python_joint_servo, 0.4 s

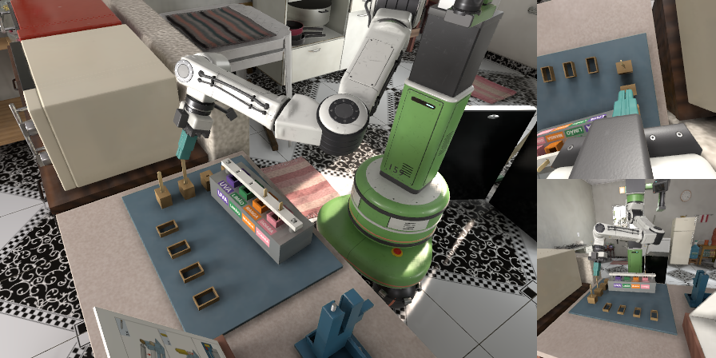R joints -26 67 85 102 -47 -88 -61, 816 -222 147, 40 -8 -91, -18 -98 0, 1. Torso joints 476. Base. Camera 1174 464 724, -52 -54 -66, -74 68 3
arm.servo_j([-0.461, 1.166, 1.480, 1.784, -0.819, -1.534, -1.063])
arm.gripper.move(0.001)
torso.move(0.476)
base.move(0.000, 0.000, 0.000)

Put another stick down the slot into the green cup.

arm.servo_j([-0.567, 1.217, 1.420, 1.951, -0.905, -1.657, -1.102])
arm.gripper.move(0.002)
